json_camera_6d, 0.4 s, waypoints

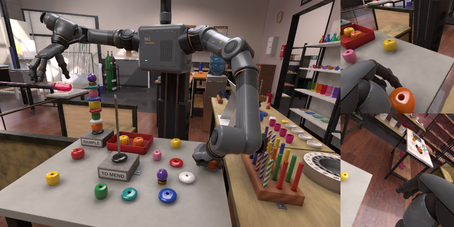R -475 -148 718, -3 95 31, -43 27 -86, 96, tips 17 -13 122, 29 106 123, 6 107 125, -18 107 121. L 154 188 667, 36 73 57, 75 13 -64, 30, tips 17 -14 124, 26 -76 125, 6 -43 75, -13 -40 67. Camera 401, 3 -95 -31
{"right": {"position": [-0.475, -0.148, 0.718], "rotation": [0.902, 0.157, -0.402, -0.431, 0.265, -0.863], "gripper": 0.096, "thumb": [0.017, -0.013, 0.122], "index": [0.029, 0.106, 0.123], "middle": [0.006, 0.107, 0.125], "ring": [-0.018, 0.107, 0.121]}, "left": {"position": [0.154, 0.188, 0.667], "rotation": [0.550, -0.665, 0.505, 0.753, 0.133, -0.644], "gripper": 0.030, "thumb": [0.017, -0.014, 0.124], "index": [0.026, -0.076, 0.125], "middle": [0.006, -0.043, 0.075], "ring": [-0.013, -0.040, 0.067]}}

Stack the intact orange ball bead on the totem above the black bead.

{"right": {"position": [-0.475, -0.148, 0.718], "rotation": [0.904, 0.155, -0.398, -0.426, 0.266, -0.865], "gripper": 0.096, "thumb": [0.017, -0.013, 0.122], "index": [0.029, 0.106, 0.124], "middle": [0.006, 0.107, 0.125], "ring": [-0.018, 0.107, 0.121]}, "left": {"position": [0.154, 0.176, 0.663], "rotation": [0.550, -0.665, 0.505, 0.753, 0.133, -0.644], "gripper": 0.012, "thumb": [0.018, -0.036, 0.120], "index": [0.025, -0.055, 0.120], "middle": [0.006, -0.044, 0.070], "ring": [-0.013, -0.040, 0.062]}}
